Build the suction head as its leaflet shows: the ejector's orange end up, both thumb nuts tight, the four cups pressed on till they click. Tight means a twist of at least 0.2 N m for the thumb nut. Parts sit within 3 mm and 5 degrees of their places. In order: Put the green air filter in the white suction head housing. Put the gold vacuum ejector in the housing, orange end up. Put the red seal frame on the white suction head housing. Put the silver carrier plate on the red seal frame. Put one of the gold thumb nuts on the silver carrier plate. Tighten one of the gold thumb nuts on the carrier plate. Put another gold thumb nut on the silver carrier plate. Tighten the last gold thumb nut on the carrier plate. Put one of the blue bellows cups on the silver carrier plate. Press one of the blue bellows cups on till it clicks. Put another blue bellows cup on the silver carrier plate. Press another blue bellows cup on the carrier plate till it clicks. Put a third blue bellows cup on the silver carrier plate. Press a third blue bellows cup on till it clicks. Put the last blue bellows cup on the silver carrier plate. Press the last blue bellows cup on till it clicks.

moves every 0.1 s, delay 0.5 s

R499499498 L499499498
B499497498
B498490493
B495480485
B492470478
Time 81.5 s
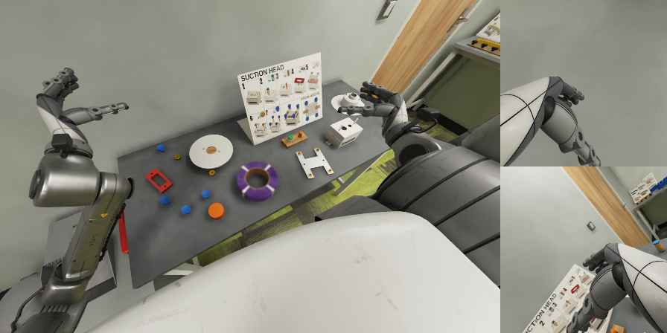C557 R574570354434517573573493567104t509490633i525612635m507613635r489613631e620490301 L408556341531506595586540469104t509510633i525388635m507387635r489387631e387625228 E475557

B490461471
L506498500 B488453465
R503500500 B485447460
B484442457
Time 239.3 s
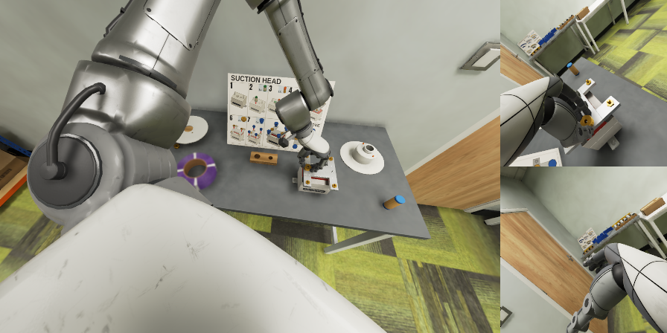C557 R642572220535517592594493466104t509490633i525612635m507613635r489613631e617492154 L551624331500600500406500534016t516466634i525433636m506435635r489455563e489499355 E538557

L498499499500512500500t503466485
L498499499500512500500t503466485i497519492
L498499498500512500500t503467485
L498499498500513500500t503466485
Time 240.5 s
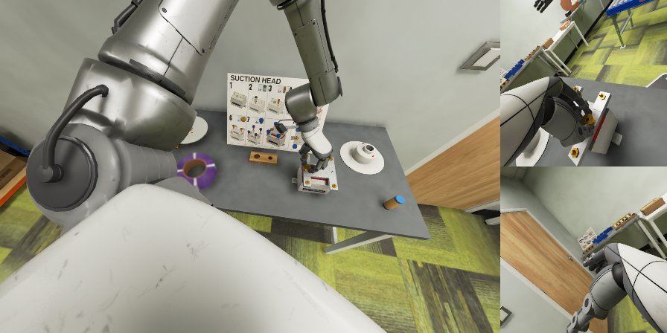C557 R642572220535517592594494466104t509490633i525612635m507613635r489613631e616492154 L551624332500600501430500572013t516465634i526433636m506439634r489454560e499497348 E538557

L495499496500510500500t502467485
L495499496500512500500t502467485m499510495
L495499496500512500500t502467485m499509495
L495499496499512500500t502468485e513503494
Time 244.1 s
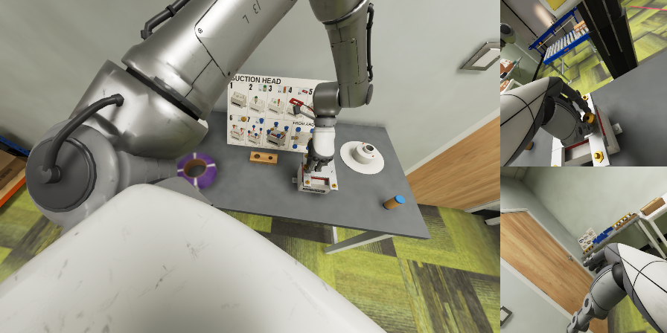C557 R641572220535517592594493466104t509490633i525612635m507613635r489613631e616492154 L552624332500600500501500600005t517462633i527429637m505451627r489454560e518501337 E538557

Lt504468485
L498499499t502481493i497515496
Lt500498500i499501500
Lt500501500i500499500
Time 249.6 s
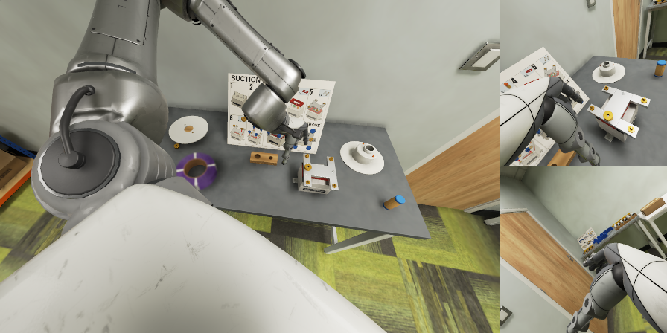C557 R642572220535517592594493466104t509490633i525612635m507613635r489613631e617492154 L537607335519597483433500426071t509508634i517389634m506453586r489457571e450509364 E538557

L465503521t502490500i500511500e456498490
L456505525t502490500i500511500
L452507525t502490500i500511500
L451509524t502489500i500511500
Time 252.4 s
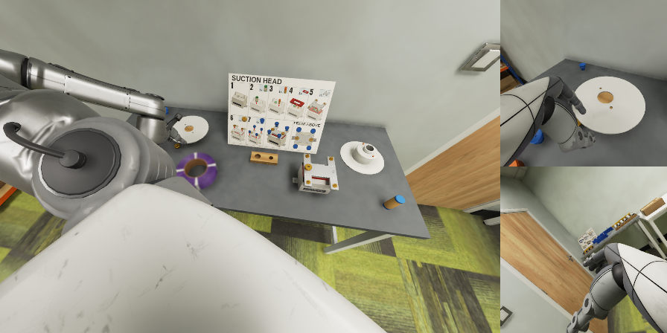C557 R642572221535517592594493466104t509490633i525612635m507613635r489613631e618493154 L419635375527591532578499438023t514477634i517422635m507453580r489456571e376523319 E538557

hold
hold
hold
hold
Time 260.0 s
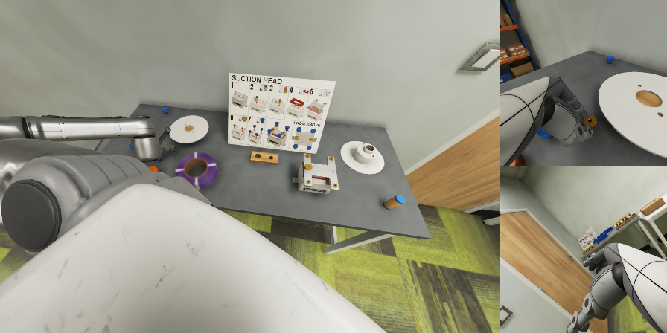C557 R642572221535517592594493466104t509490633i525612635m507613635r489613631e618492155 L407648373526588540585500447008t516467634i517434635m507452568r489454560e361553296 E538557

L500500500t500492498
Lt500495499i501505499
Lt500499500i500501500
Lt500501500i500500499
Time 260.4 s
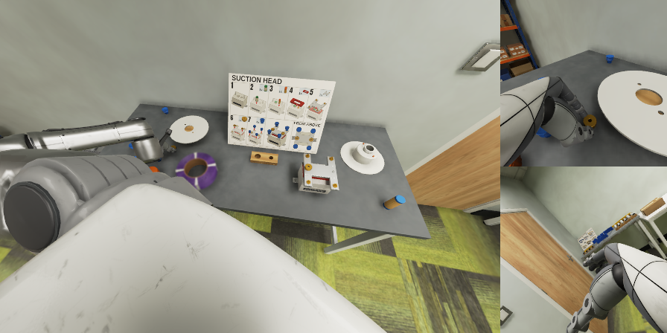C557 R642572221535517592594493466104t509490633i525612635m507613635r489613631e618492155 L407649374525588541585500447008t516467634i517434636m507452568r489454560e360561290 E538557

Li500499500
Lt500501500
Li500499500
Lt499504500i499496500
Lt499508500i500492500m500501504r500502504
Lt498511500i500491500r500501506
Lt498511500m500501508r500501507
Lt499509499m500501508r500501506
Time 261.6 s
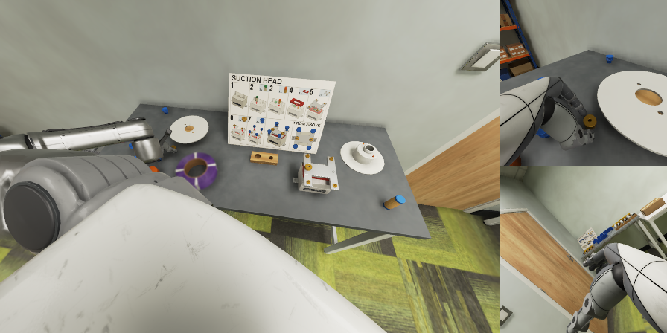C557 R642572221535517592594493466104t509490633i525612635m507613635r489613631e618492155 L407649374526587541585500447021t514476634i516424636m507453571r489455565e360561290 E538557

Lt500498501m499500501
Lt501497501
Lm500500501
Lt501496500
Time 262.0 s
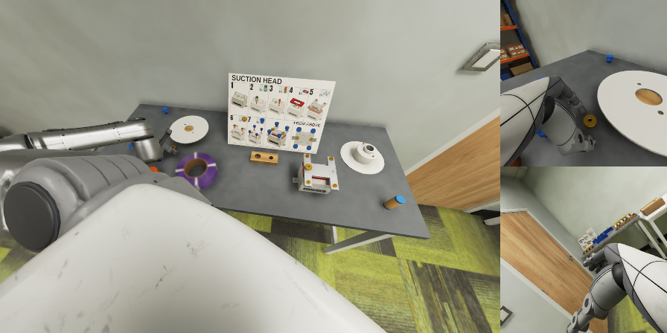C557 R642572221535517592594493466104t509490633i525612635m507613635r489613631e618492155 L407649374526587541585500447028t513482634i517422636m507453579r489457571e360561290 E538557

hold
Lt501496500
L499497499
L497490497
L496485496e497489493
L497484495e498495489
L498487495e498498489
L499493497
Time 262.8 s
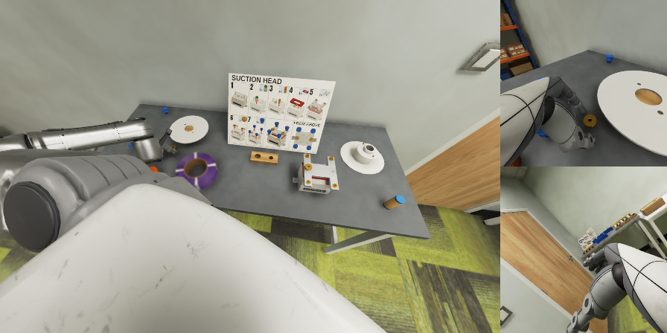C557 R642572221535517592594493466104t509490633i525612635m507613635r489613631e618492155 L407649374526587541585500447024t514478634i517422636m507453580r489457571e360561290 E538557

hold
hold
hold
hold
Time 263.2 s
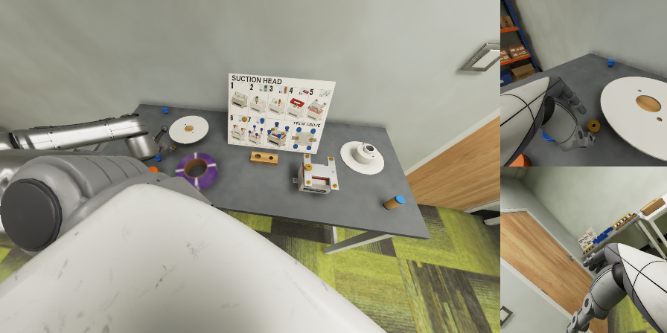C557 R642572221535517592594493466104t509490633i525612635m507613635r489613631e618493155 L405643372525588541585500447023t514476634i517422636m507453580r489457571e359558286 E538557

Lt499505501i500494501m499500507
Lt497516502i502482502m499496525
Lt496527500i505473500m497471547
Lt496528498i506474498m499438546
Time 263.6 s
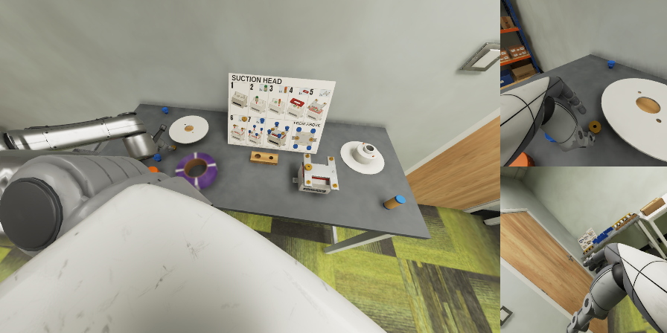C557 R642572221535517592594493466104t509490633i525612635m507613635r489613631e618492155 L406642372526587541585500447023t514476634i517422636m507453580r489457571e359557286 E538557

Lt497519497i507484498m500441528
Li505492499m503465507
Lm502487499
Lm501495500
L500496499t500497500i500503500m501503500
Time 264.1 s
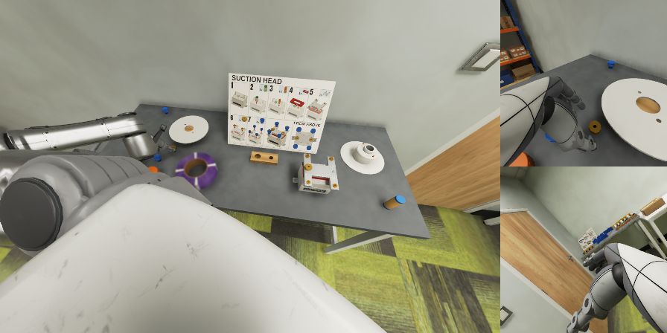C557 R642572221535517592594493466104t509490633i525612635m507613635r489613631e618492155 L406642372526587541585500447048t512491636i518404638m506448607r489457571e359557286 E538557

L501486498t501494501i500507501m500509500e498500490
L502474495t501491501i500510501m500512500e498504480
L503462491t502490500i500510500m500511500e498508471
L504455489t502490500i500511500m500511500e499513467
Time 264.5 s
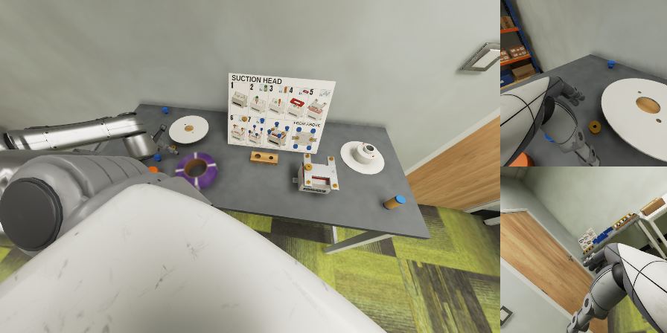C557 R642572221535517592594493466104t509490633i525612635m507613635r489613631e618492155 L406642372526587541585500447104t509510633i526388635m506391635r489457571e359557286 E538557

L506451487t502491500i500510500m500511500e501519467
L507451486t501491500i500510500m500511500e504522473
L507452486t502490500i500511500m500511500e506527479
L507454486t502490500i500511500m500506500e508530487
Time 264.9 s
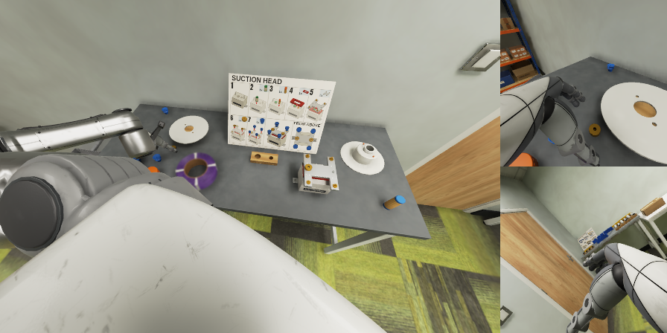C557 R642572221535517592594493466104t509490633i525612635m507613635r489613631e618493154 L406635370525588541585500447088t510502634i526397636m507399635r489457571e358559278 E538557

L507460486t502490500i500505500m500505500e508527495
L506469488500500500500t501497500i500505500m500504500e504514501
L505482490t500497500i500503500
L504493493t500501500i500501500m500501500
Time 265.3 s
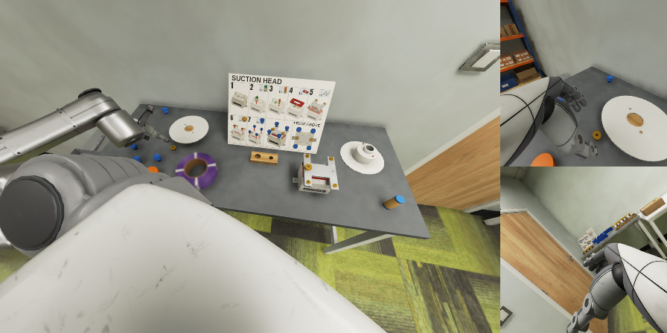C557 R642572221535517592594493466104t509490633i525612635m507613635r489613631e618493155 L409614365525588541585500447063t512490634i526410636m507412635r489457571e359567267 E538557

Lt500494499i500502499m500502499r500500499
Lt500499500i500501500m500501500r500499500
Lt500498500
Lt500492499i500505500m500504499r500500499
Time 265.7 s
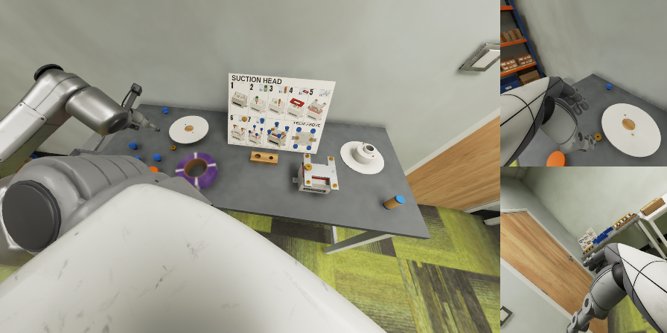C557 R642572221535517592594493466104t509490633i525612635m507613635r489613631e618492155 L411598360525587541585500447046t513481634i526419636m507420635r489457571e360574265 E538557

Lt500499500i500501500m500499500r500500501
Li500499500
Lr500500501
L504501501500501500500
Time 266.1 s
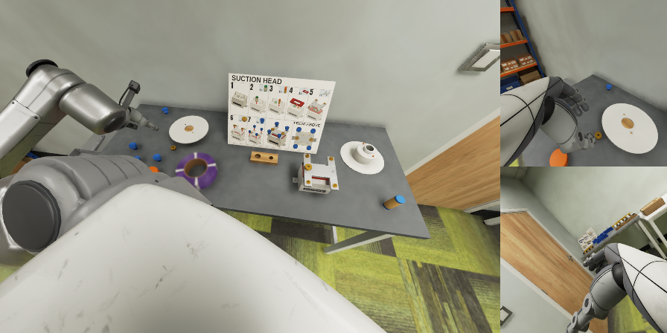C557 R642572221535517592594493466104t509490633i525612635m507613635r489613631e618492155 L412597358525588541585500447042t514479634i526421635m507421635r489456571e360574265 E538557

L510503503499502499500
L517506505498504498500
L523508506497506498500e502505522
L528508507497508498500e504506527
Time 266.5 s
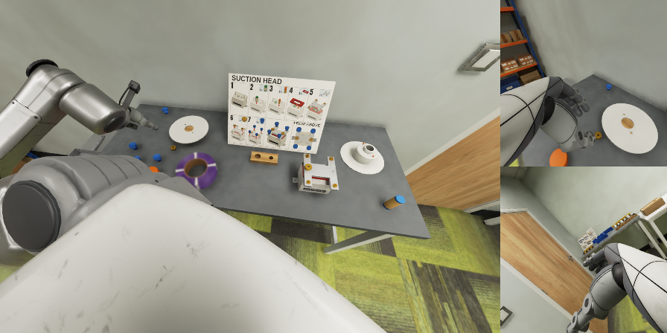C557 R642572221535517592594493466104t509490633i525612635m507613635r489613631e618492155 L412597358525588541585500447040t514477634i526421635m507421635r489456572e360574265 E538557

L534509507496509498500e504505533
L538510507496510498500e507503539
L542509506495512499500e508502543
L544508504495513500500e510499546
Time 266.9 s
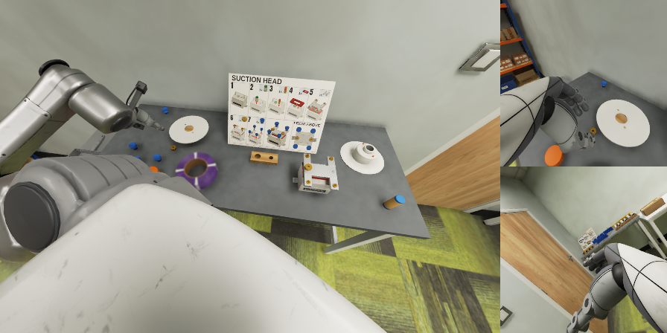C557 R642572221535517592594493466104t509490633i525612635m507613635r489613631e618492155 L419600360529588537582497443041t514478634i526421635m507421635r489456572e361575272 E538557

L544507503495513501500e513495549
L543506501495514503500
L540504500495514505500
L535503499496513507500
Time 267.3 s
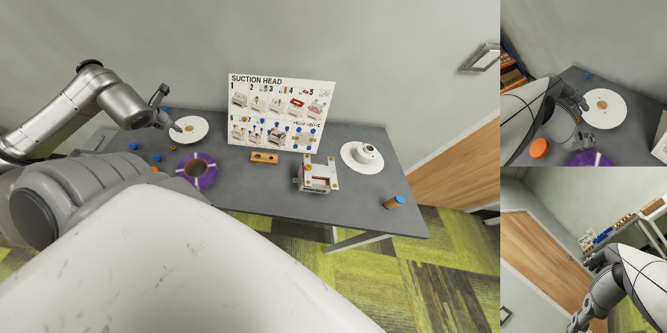C557 R642572221535517592594493466104t509490633i525612635m507613635r489613631e618493155 L433604362535589529574492433041t514478634i526421635m507421635r489456572e362576283 E538557

L529501499496512509500e521473549
L522498500497511511500e523465546
L514496501499509513500e523460541
L506494503500507514500e521457534
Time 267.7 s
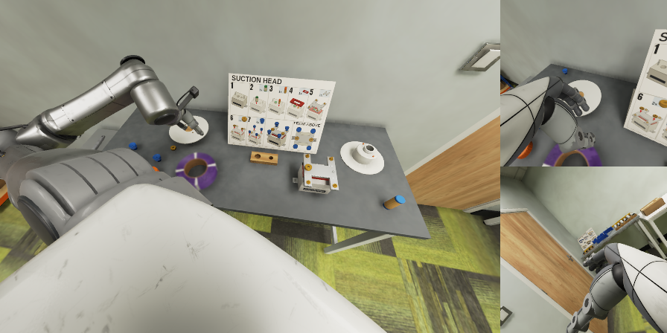C557 R642572221535517592594493466104t509490633i525612635m507613635r489613631e618493155 L452607363536592515560490421041t514478634i526421635m507421635r489456572e368574305 E538557

L502494505500505513500e520458528
L500494506500504511500e518460521
L497495508500503509500e514459514
L492495509501501508500e511461508
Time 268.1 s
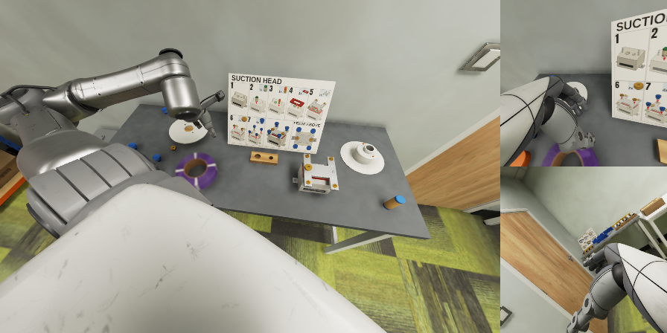C557 R642572221535517592594493466104t509490633i525612635m507613635r489613631e617492154 L464608363520598506546496411041t514478634i526421635m507421635r489456572e379558330 E538557

L486492509501499508500e509461503
L481491509501497507500e507463498
L476489510502495506500e502464492
L472488509502494506500e499468488
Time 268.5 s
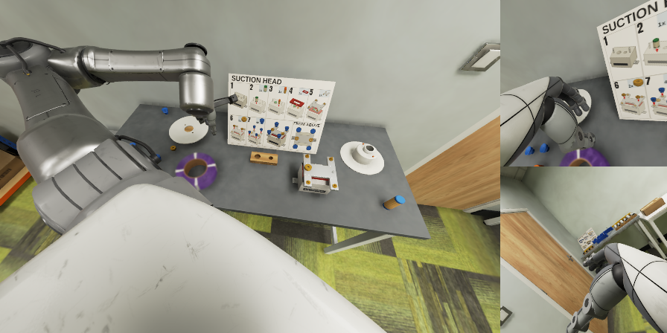C557 R642572221535517592594493466104t509490633i525612635m507613635r489613631e617492155 L463606366503600505540504409041t514478634i526421635m507421635r489456572e387541340 E538557

L468488507502492505500e496472484
L466489505502490503500e493475481
L465490502501489502500e491479479
L465491499501489501500e489484478
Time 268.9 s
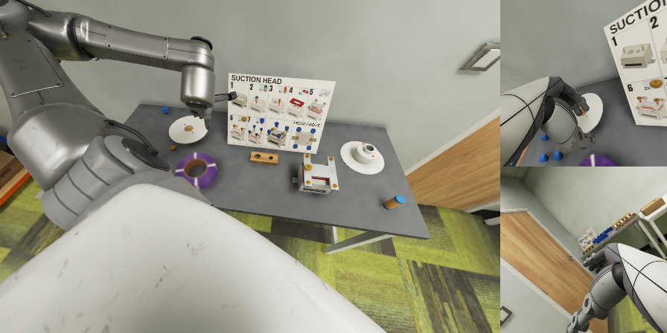C557 R642572221535517592594493466104t509490633i525612635m507613635r489613631e617492154 L455603370492599508543511411041t514478634i526421635m507421635r489456572e390524339 E538557

L466493497501489500500e487489476
L467496494500488499500e486493476
L469499492499488498500e487496477
L473501491499489496500e487500477
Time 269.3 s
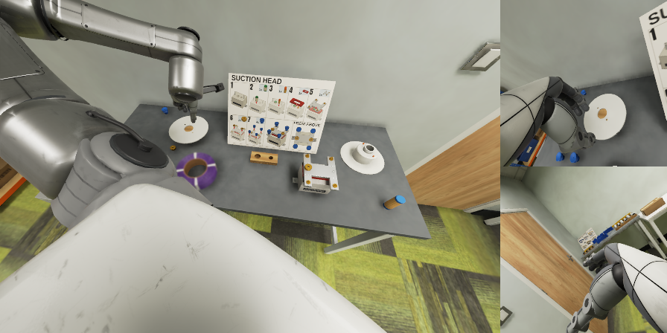C557 R642572221535517592594493466104t509490633i525612635m507613635r489613631e617492155 L441598373485599508555515418041t514478634i526421635m507421635r489456572e387513331 E538557

L476504489499490496500e487504478
L479506488499491496500e488506480
L483507488499492496500e489507483
L486507489499492495500e490507484
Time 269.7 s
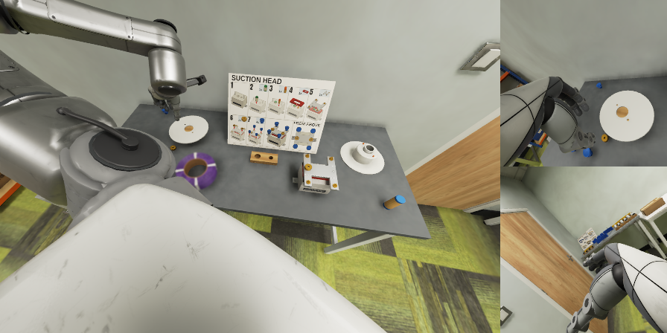C557 R642572221535517592594493466104t509490633i525612635m507613635r489613631e617492155 L428596372486599507567515427041t514478634i526421635m507421635r489456572e383510322 E538557

L489507490499493495500e492508486
L492507491499495496500e493508489
L494506492498496497500e494507491
L495505493499497498500e496505493
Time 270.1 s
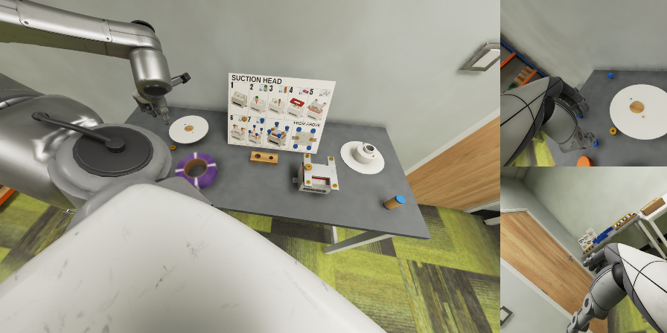C557 R642572221535517592594493466104t509490633i525612635m507613635r489613631e618492155 L419599367491600503577509437041t514478634i526421635m507421635r489456572e377510313 E538557

L497503495499498498500e497504495
L498501497
hold
hold
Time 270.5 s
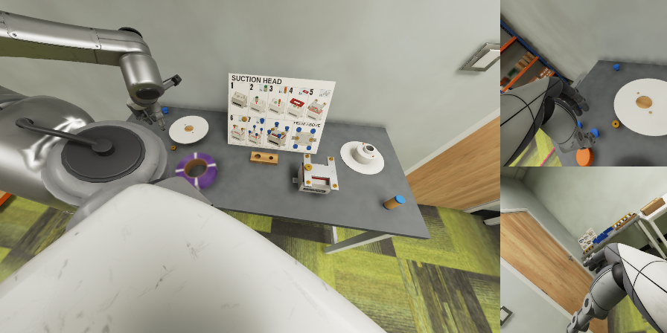C557 R642572221535517592594493466104t509490633i525612635m507613635r489613631e618493155 L415602363498600501583503445041t514478634i526421635m507421635r489456572e373514307 E538557

L497509504
L495520510
L493530516501500500500
L490538520
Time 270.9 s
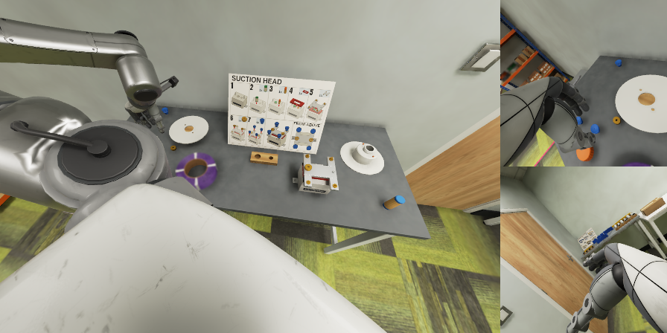C557 R642572221535517592594493466104t509490633i525612635m507613635r489613631e618493154 L414604362500600500585500447041t514478634i526421635m507421635r489456572e372516304 E538557

L490542521
L491543519
L493539514
L495533509
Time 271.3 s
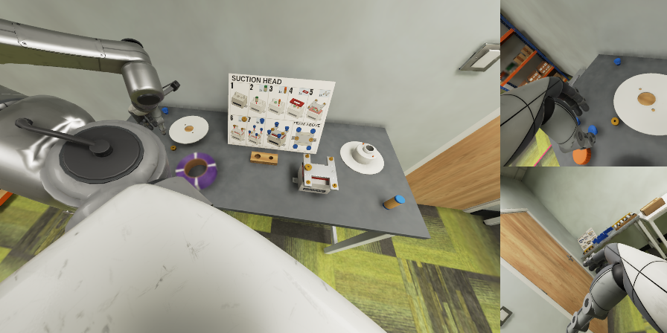C557 R642572221535517592594493466104t509490633i525612635m507613635r489613631e618493155 L413610365500600500585500447041t514478634i526421635m507421635r489456572e373515308 E538557

L497525504
L499517500
L499508499
L500502499500499500500
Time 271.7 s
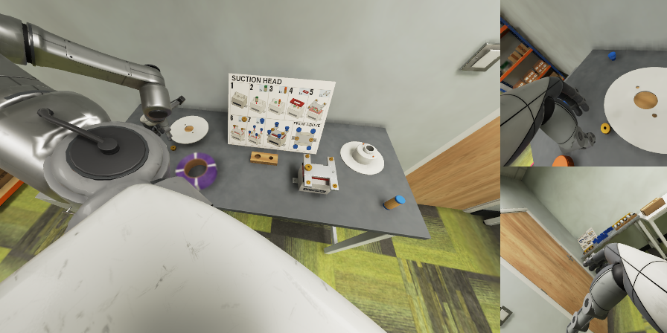C557 R642572221535517592594493466104t509490633i525612635m507613635r489613631e618493154 L409630374500600500585500447041t514478634i526421635m507421635r489456572e382517326 E538557

L500499499
hold
L500500499
L500506499
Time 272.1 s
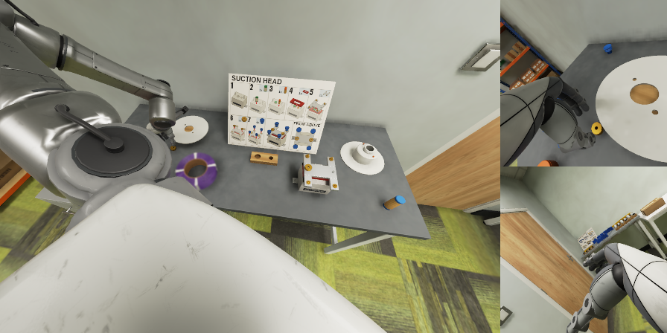C557 R642572221535517592594493466104t509490633i525612635m507613635r489613631e618493154 L408639375500600500585500447041t514478634i526421635m507421635r489456572e386520333 E538557

L500513499500501500500
L500518499
L499519499
L499515499
L500510499
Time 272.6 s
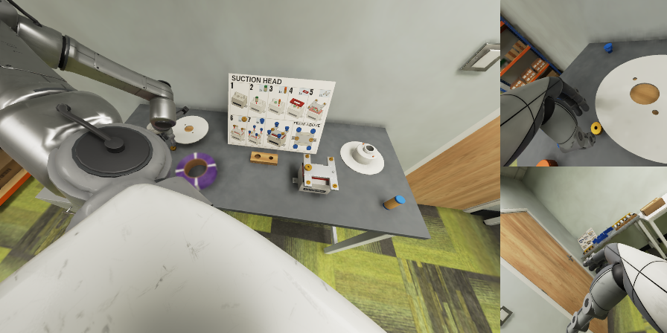C557 R642572221535517592594493466104t509490633i525612635m507613635r489613631e618493154 L408639376500600500585500448041t514478634i526421635m507421635r489456572e387520334 E538557

L500505499
hold
hold
hold
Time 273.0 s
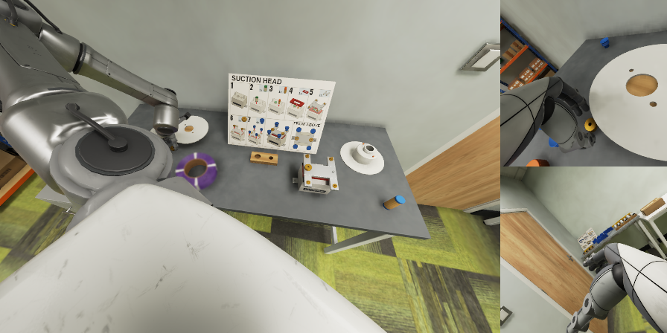C557 R642572221535517592594493466104t509490633i525612635m507613635r489613631e618493154 L408647375500600500585500447041t514478634i526421635m507421635r489456572e391524340 E538557

Lt501496500i500503500m500503500
Lt501495500i500505500m500505500
Li500505500
Lt501496500i500505500m500505500
